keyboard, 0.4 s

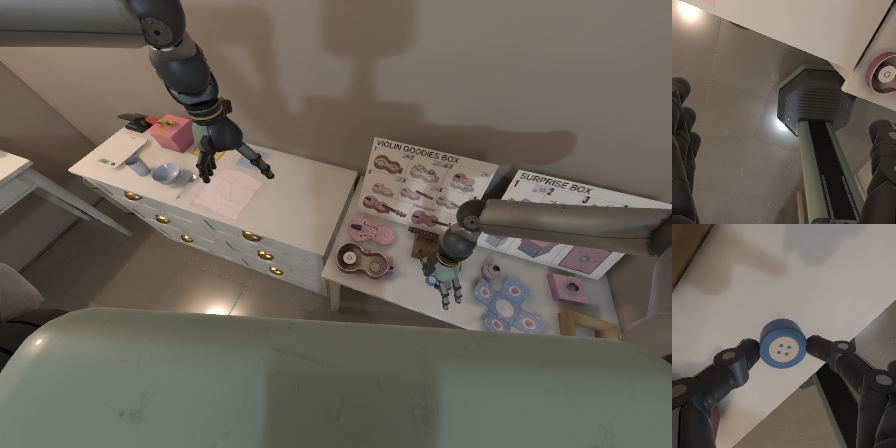R 316 728 220, 6 99 -11, 44 -12 -89, 32, tips 0 -26 144, 23 90 139, 0 23 146, -23 87 140. L -238 404 387, 0 100 0, 100 0 -6, 126, tips 0 76 145, 23 -74 147, 0 -74 147, -23 -74 147. Base. Camera 798, 0 86 51, 100 0 0

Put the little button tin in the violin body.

R> a98 r8 w37 k1 q28 l1 x15 index 0 -1 1 ring 0 -1 1 L> a1 f1 w1
